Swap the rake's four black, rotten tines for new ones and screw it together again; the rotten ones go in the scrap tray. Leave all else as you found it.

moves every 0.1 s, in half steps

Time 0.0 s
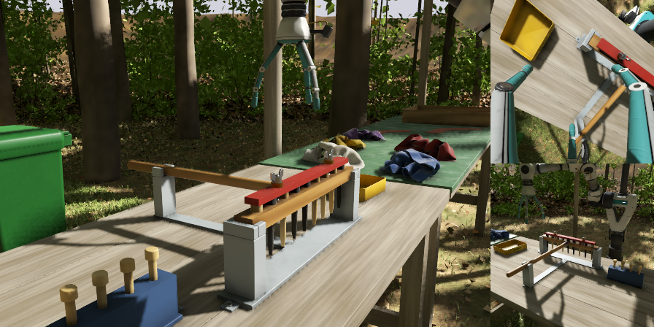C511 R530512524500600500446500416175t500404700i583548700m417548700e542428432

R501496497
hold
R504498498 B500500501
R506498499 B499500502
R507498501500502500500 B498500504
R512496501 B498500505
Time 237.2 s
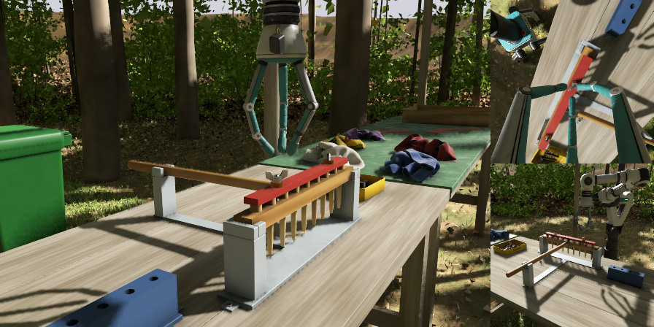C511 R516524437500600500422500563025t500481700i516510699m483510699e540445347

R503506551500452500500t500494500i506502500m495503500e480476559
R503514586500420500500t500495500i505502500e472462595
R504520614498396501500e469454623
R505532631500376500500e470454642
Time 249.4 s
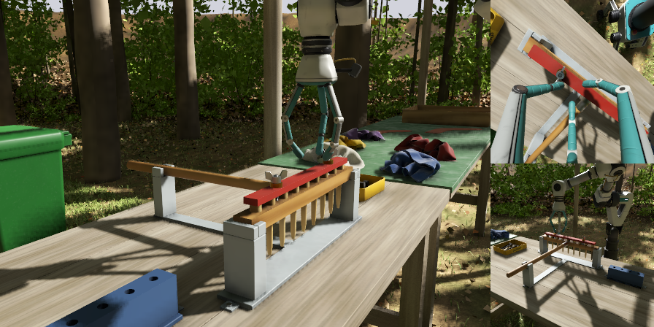C511 R538535479501600500457501410045t500475699i526516699m473515699e536429391

R546498519500478500500t500495501
R552500504500478500500t500493501
R552500488500478500500t500492501
R546500471500478500500
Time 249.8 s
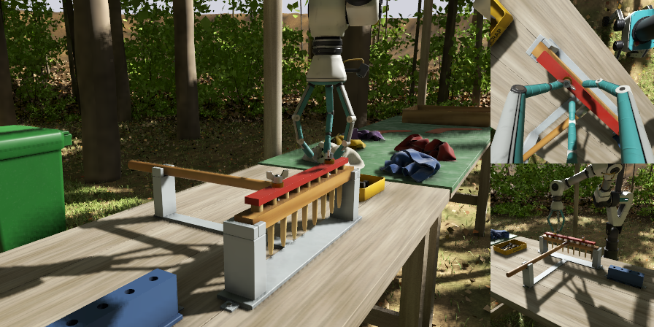C511 R544535481500600500469500405048t500470699i526516699m473515699e538426395

R537498460500478500500t500496501
R520498452500478500500
R504498450500480500500t500502500
R486498458499480498500t500505499
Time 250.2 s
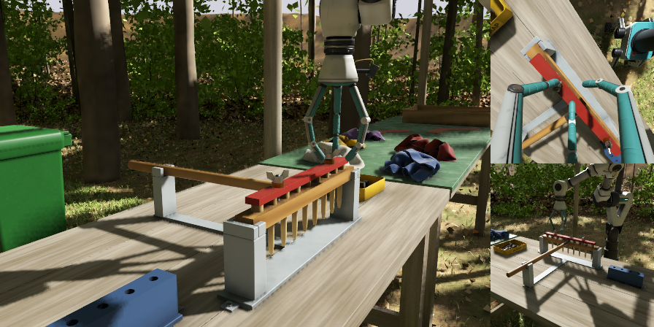C511 R548535475500600501480501402054t500462701i526516699m473515699e541423390

R473498468499480498500t500507499
R466498487500478500500t500509499
R461498502500476500500t500510499
R469500520500476500500
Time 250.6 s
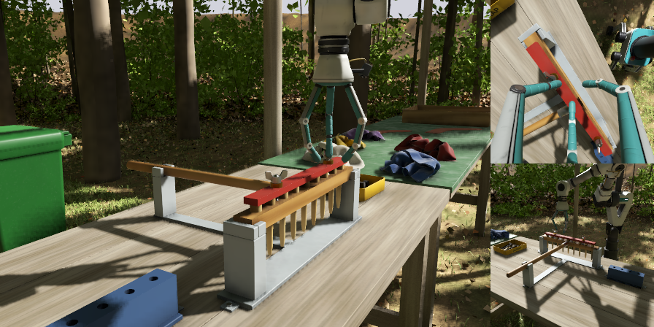C511 R544535472500600501491501400048t500470700i526516699m473515699e541423387

R482500534500478500500t500502499
R501500541498478501500
R516498541499478503500t500496500e510488559
R531498532501478502500t500494501e518482551
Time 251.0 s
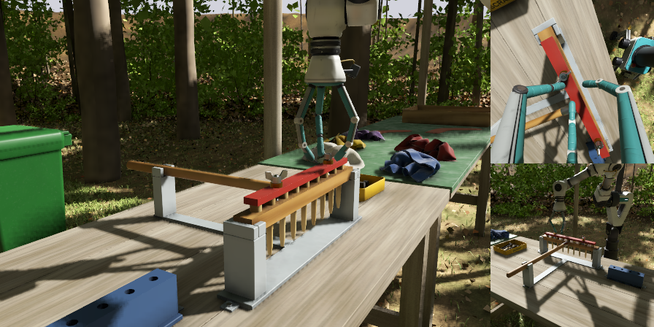C511 R542535477500600500503500400044t500476698i526516699m473515699e541422394

R540498522501480502500t500492502
R537498510500484500500t500492502
Rt500494501
hold
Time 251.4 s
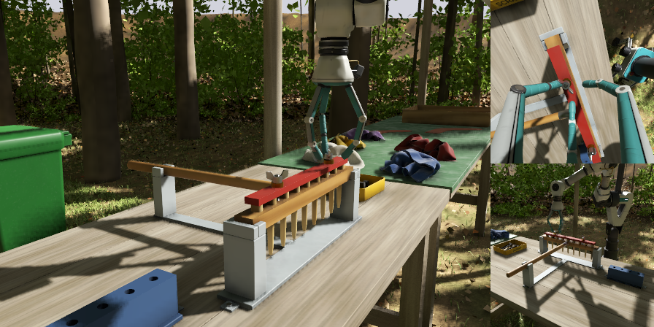C511 R546536480500600500513500401049t500468700i526516699m473515699e544419398

hold
hold
hold
Rt500501500
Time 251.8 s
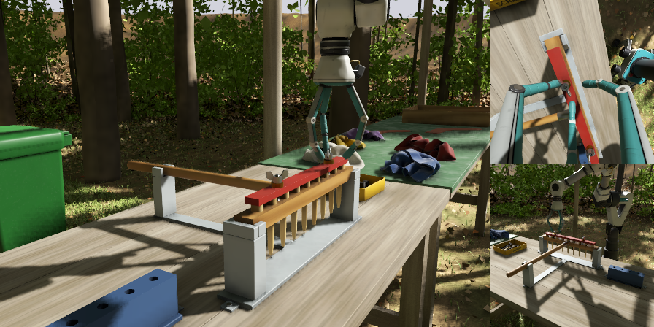C511 R547536481500600500514500401050t500467700i526516699m473515699e545419398

hold
R514498496502498499500t500502500
R529498492502492499500t500502500
R538498481500486500500t500503500
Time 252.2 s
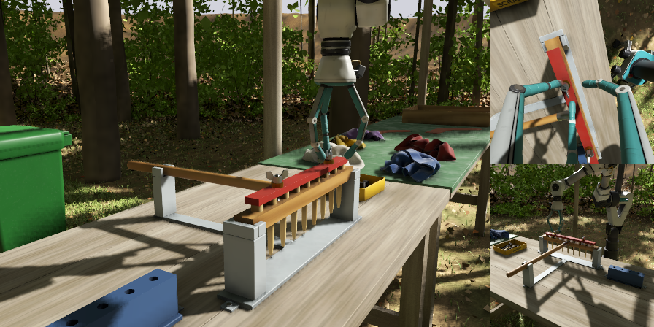C511 R548536481500600501515501401050t500468700i526516699m473515699e545419398

R538498468500482500500
R526498460500480500500
R510498454500478500500t500504499
R492498458500478500500t500506499
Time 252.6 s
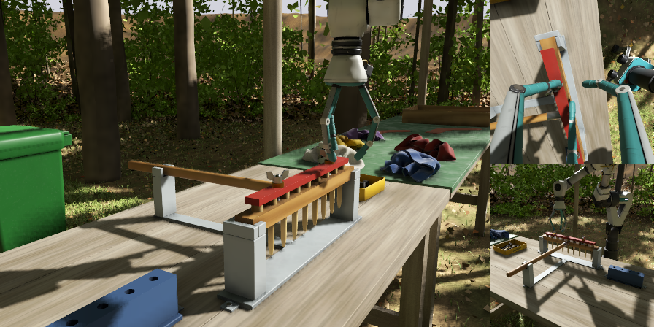C511 R552536476500600501525501403051t500466700i526516699m473515699e548415395

R480498465500478500500
R469498479498478501500t500507498
R463498494500478500500t500503499
R466498513500478500500
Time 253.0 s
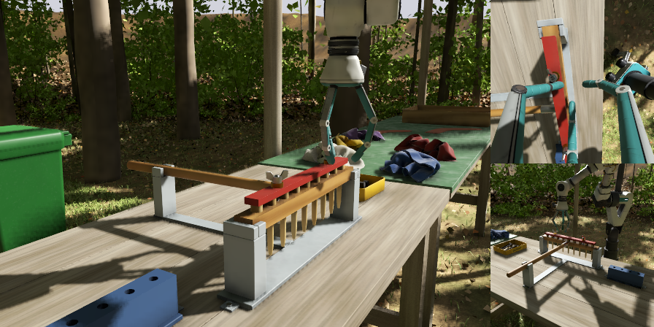C511 R548536472500600501536501407046t500474698i526516699m473515699e549415392

R473498529500478500500
R491498539500478500500t500497501
R505498546498478501500t500495501
R523498542500478500500t500494501
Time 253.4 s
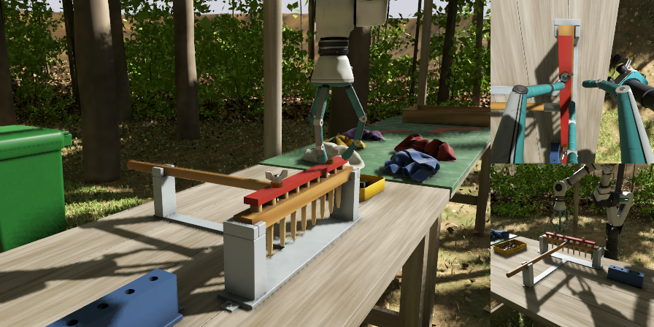C511 R545536477500600501547501412045t500475698i526516699m473515699e549415397

R538500536500478500500t500492501
R548500520500478500500t500493501
R553498505500478500500t500495501
R549498487500478500500t500498501
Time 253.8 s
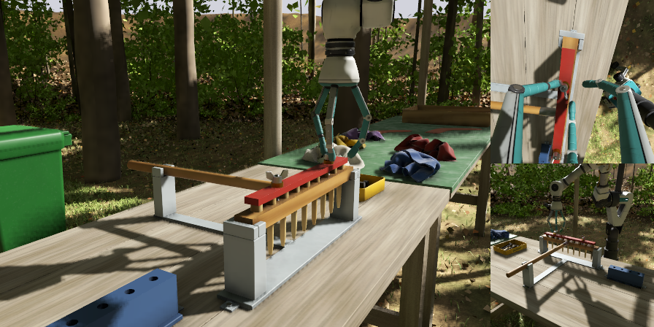C511 R550536482500600500557500418051t500465700i526516699m473515699e552413403

R543498473500480500500
R530498463500480500500t500504500
R514498457500480500500t500506499
R496498460500478500500t500508499
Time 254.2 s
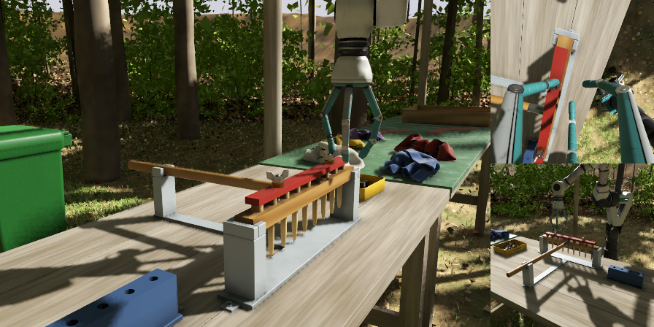C511 R555536478499600501566501425053t500463701i526516699m473515699e557409402

R480498465500478500500t500509498
R465498474500476500500t500509499
R459498492500476500500t500503499
R464498513500476500500
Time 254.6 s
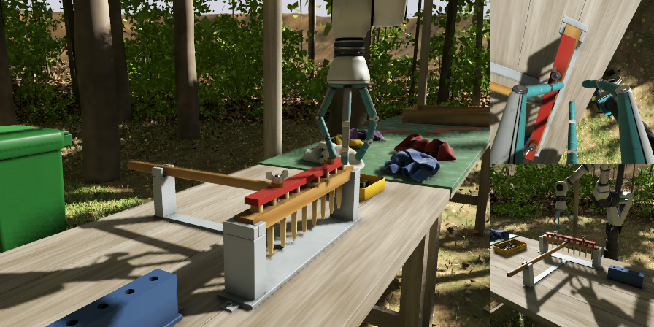C511 R552536474500600501574501433045t500475699i526516699m473515699e558408399

R474498531500478500500t500496500
R486496532498482501500t500495501
R493488523t500493502
R493478518t500493502
